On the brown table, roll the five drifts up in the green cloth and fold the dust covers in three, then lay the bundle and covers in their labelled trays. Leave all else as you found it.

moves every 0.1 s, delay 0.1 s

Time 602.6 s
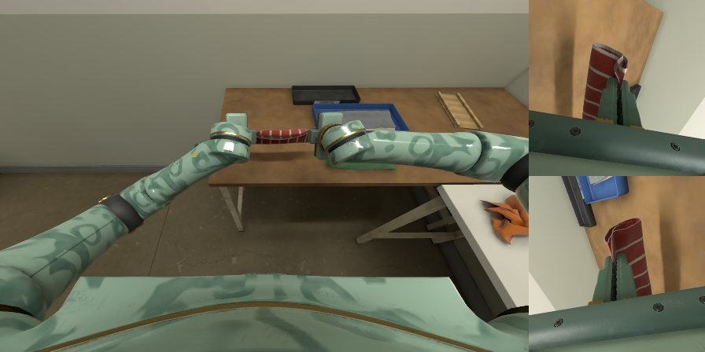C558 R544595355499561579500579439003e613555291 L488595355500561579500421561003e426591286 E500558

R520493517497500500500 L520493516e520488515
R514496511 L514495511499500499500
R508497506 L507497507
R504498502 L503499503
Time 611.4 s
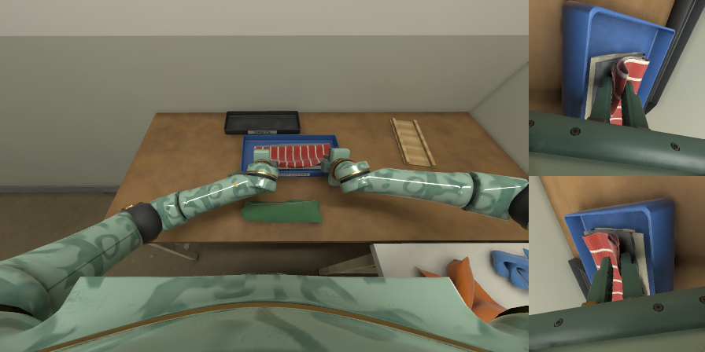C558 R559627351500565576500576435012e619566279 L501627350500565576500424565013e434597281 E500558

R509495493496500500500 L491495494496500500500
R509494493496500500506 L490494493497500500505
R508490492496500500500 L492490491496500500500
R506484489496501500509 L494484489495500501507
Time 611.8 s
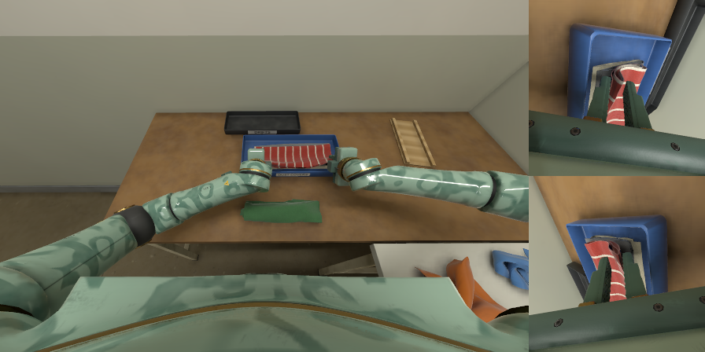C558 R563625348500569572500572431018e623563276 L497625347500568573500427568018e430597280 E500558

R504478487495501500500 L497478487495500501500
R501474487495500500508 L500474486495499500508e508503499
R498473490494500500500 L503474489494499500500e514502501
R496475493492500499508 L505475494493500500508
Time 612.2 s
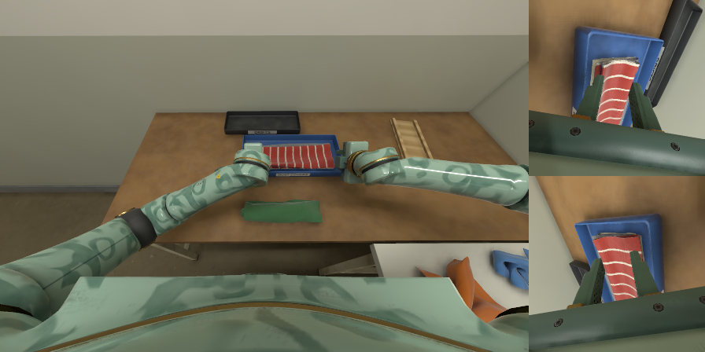C558 R564615342500574567500567426034e626557274 L496615342500574567500433574033e431598279 E500558

R494476496490500500500 L506476497491500500500
R493477497490500500506 L506476498490499500506
R494479498491500500500 L506479498491500500500
R495482498492500500500 L505483498493500501500
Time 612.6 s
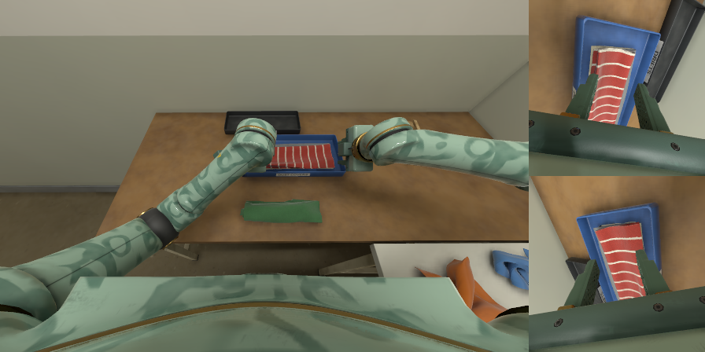C558 R562604340500583556500556417048e626551277 L499605340500583556500444583047e443599279 E500558

R496487499494500500500e496488508 L504488499495500501500
R497492499497500500500 L502492500
L500496500499499500500
L500499499500499500503
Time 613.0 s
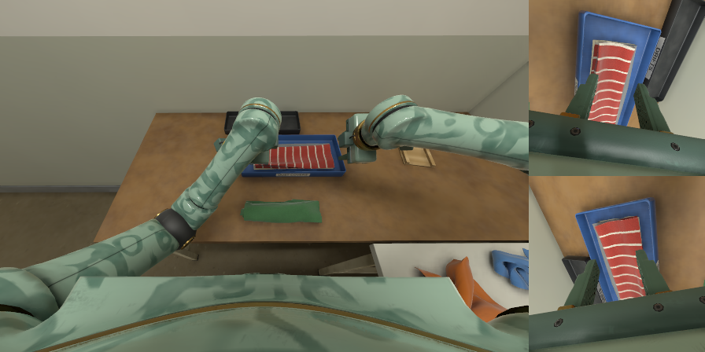C558 R560600340500587550500550413048e625546281 L500600340500586550500450586047e453598279 E500558

R500499500 L500500499500500500500
hold
L500499500
hold
hold
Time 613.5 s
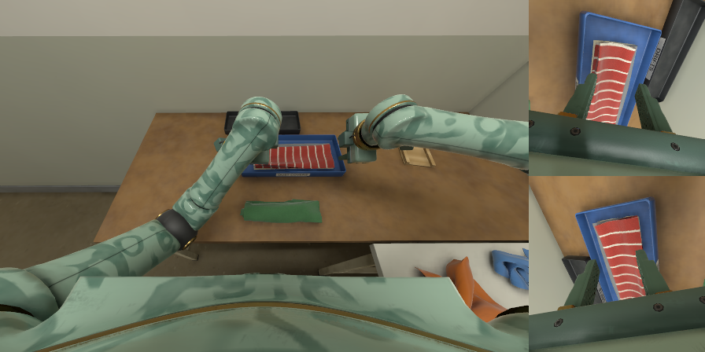C558 R560600340500587550500550413048e625546281 L500600340500587550500450587050e454598279 E500558

hold
R497500497498500500503 L500500496499500500500
R495501494497500500500 L500501494498500500500
L500500496e494498506
R499500498 L500500498499500500500e478490520
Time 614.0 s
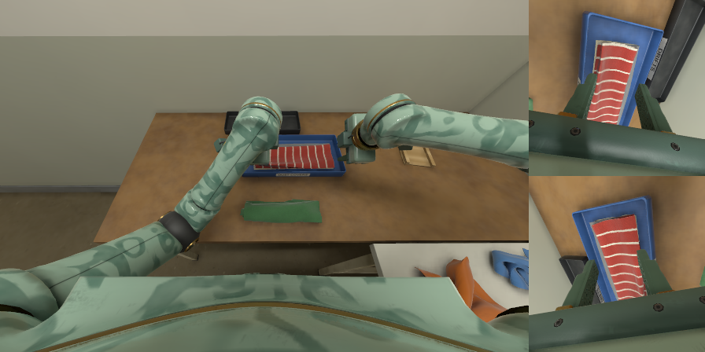C558 R559600339500588548500548412051e624546281 L500601339500587549500451587050e455599277 E500558

Le470483526
Le468477528
Le469473529
Le471469529
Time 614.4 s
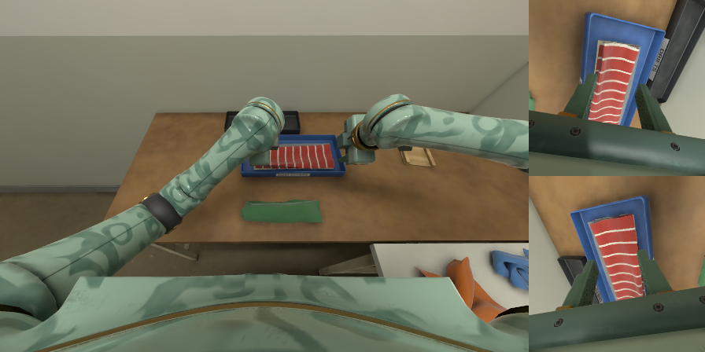C558 R559600338500588548500548412051e624546282 L500601338500588548500452588050e444592288 E500558

R500499500 Le474465527
Le477462524
L499499499e481460522
R496501494498500500506 L499500494497500499506e487468516
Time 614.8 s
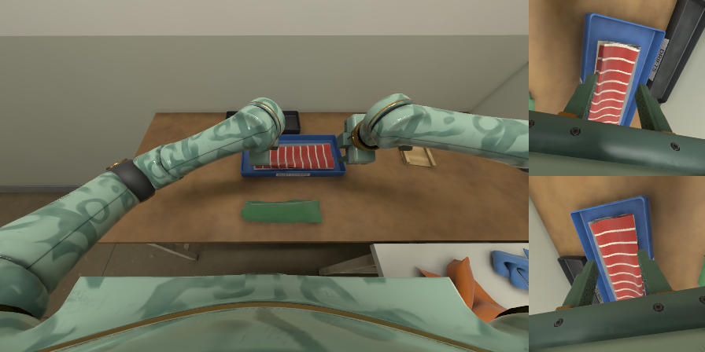C558 R559600338500588548500548412051e624546281 L501601338499587549500451587050e433577299 E500558

R488502485493500501500 L500502486493500498500e493484507
R480504477490500501507 L501504477489500498513
R475505471487500501500 L501505471486501498500
R473507469486500501508 L501506469485501498508
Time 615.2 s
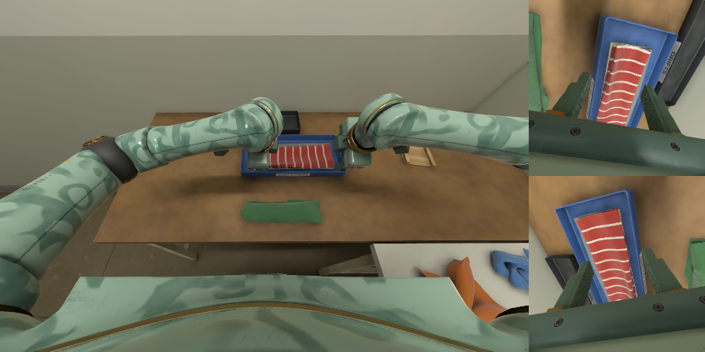C558 R554601332499592540500540408064e622546285 L500602332501592540499460592065e429568304 E500558

R473509468486500502500 L501508468486500499500
R475511469486500502506 L501510469487500499505
R477512470488500501500 L502512470488501499500e499509496
R478514472489499501506 L501515471488501499506e499513494
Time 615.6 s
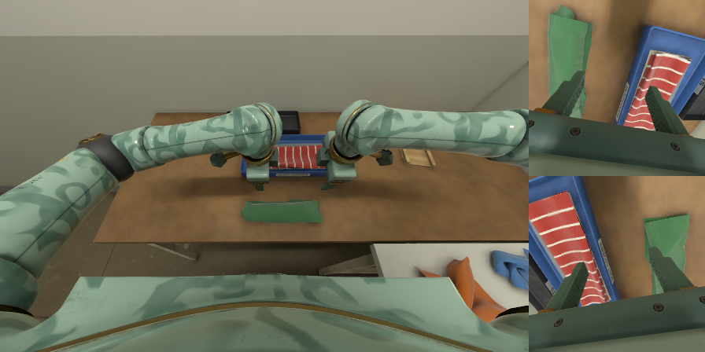C558 R542605319497598519499519402078e614546292 L501605319503598520499480598078e428567304 E500558

R480517473488499501500 L501517473488500499500e499513493
R483519477490500501500 L501519477490500499500e499514491
R487520483494500501500 L501520483494500499500e499517490
R492520489497500501500 L501520489497500500500
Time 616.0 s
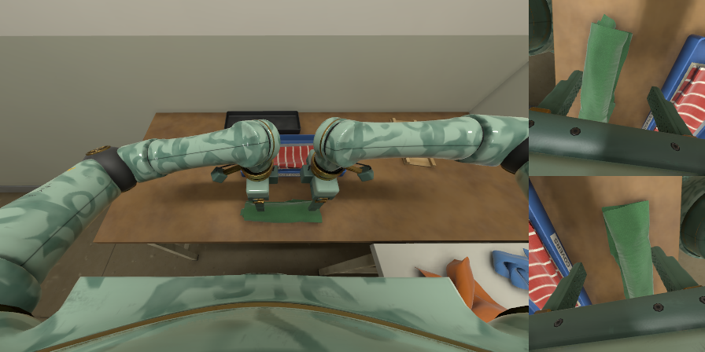C558 R534613307496600503500503400084e607551296 L501613307505600503500497600084e427573301 E500558

R497519495 L500518495
R499514499500500500500 L500514498500500500503
R500509500 L500509499
R500504499 L500505500
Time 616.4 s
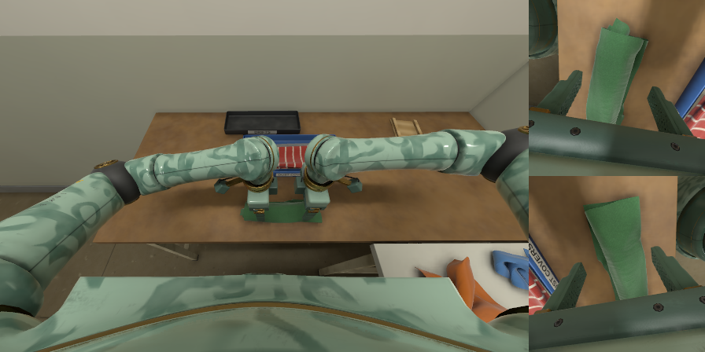C558 R531621304495600500499500400084e605556296 L502621304505600500500500600087e427579297 E500558

hold
R500500500
hold
hold
hold
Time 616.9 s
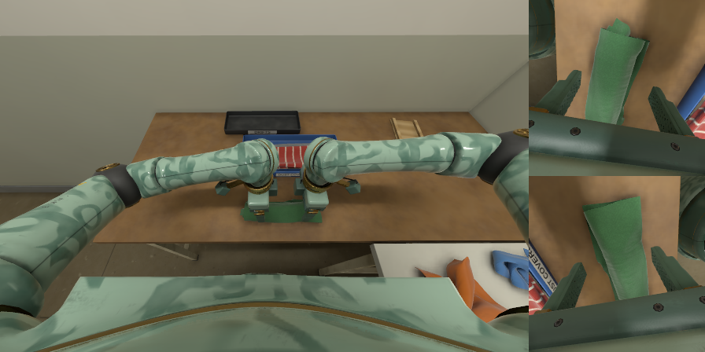C558 R531622304495600500500500400084e605557296 L502622304505600500500500600087e427580296 E500558

hold
R500501499 L500501499
R500504499 L500504499
R500508499 L500508499
R501511499 L499512499
R501514499 L499515498
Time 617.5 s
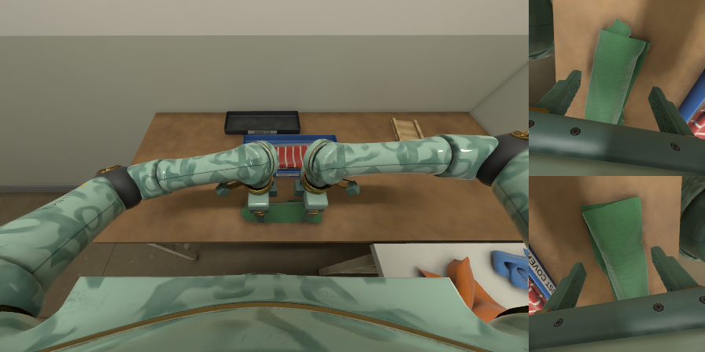C558 R531624304495600500499500400084e605558296 L502624304505600501500499600087e427581295 E500558

R500516498500499500500 L500516498500500499500
R500514498 L500513499e500511490
R500510500 L500510500500500500500e501509492
R500508500 L500508499
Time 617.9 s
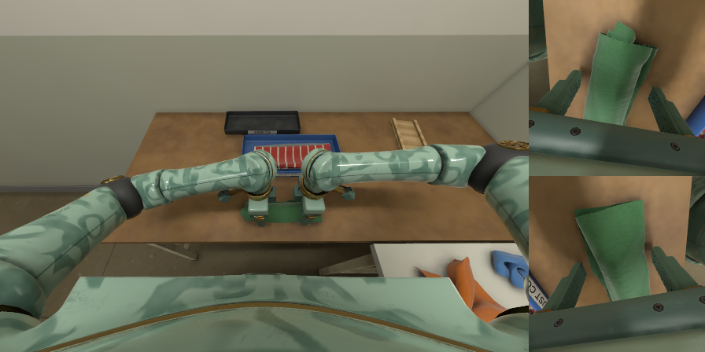C558 R532631304495600500500500400084e604562294 L502631304506600500500500600087e427586291 E500558

R500507499 L500507499
R500504499 L500504500
R500502500 L500502500
hold
